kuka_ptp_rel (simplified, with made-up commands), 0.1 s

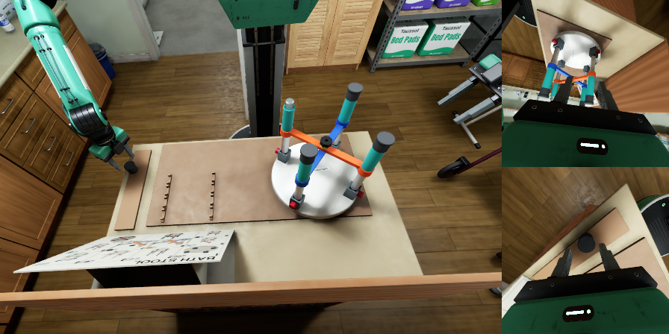R joints 52 85 -92 103 75 -52 -34, 389 -550 78, 0 0 -100, -84 54 -1, 54. L joints 75 81 -84 102 124 -65 -73, 517 397 316, 8 -64 -76, 99 13 0, 50. Torso joints 773. Base. Camera 916 -107 766, -54 0 -84, 8 100 -5

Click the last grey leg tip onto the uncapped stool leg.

R: PTP_REL {A1 -0.21, A2 -0.13, A3 -0.11, A4 -0.18, A5 -0.11, A6 0.31, A7 0.04}
